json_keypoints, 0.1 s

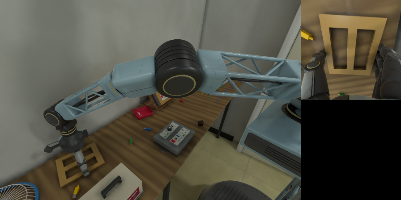R 649 686 827, 0 0 -100, 100 -3 0, 152, tips 0 -88 177, 30 88 179, 0 88 179, -30 88 179. Camera 87 687 1431, 67 -52 -53, -62 -79 -2
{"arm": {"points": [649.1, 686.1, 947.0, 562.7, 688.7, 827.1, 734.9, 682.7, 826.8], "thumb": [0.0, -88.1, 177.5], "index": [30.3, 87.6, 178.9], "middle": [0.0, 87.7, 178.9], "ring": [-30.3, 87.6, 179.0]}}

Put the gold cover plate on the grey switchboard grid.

{"arm": {"points": [648.8, 685.1, 962.7, 569.8, 687.4, 842.8, 727.5, 681.9, 842.6], "thumb": [0.0, -73.8, 182.3], "index": [30.3, 79.6, 181.5], "middle": [0.0, 81.8, 181.2], "ring": [-30.3, 79.5, 181.6]}}
